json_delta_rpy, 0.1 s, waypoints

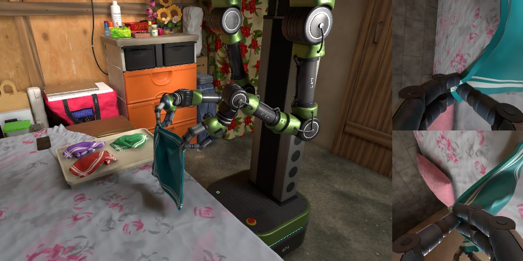R 485 -108 757, 67 58 -47, -57 0 -82, 0, tips 0 -5 145, 12 3 147, -12 4 147. L 485 111 757, 85 -26 -45, -47 0 -88, 0, tips 0 6 145, 12 -3 147, -12 -2 147. Base. Camera 900 842 1192, -48 -77 -41, -85 53 0

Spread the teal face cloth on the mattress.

{"right": {"position": {"x": 2.6, "y": -5.3, "z": -12.1}, "rotation": {"roll": -0.5, "pitch": -0.4, "yaw": 0.0}, "thumb": {"thumb_x": 0.0, "thumb_y": 27.7, "thumb_z": -17.6}, "index": {"index_x": 0.0, "index_y": -24.0, "index_z": -13.2}, "middle": {"middle_x": 0.0, "middle_y": -24.3, "middle_z": -13.5}}, "left": {"position": {"x": 1.3, "y": 6.3, "z": -11.2}, "rotation": {"roll": 0.1, "pitch": 0.0, "yaw": 0.0}, "thumb": {"thumb_x": 0.0, "thumb_y": -27.2, "thumb_z": -16.8}, "index": {"index_x": 0.0, "index_y": 23.0, "index_z": -12.9}, "middle": {"middle_x": 0.0, "middle_y": 22.9, "middle_z": -13.5}}, "base": {"forward": -0.1, "left": 0.3, "turn_left": 0.0}}
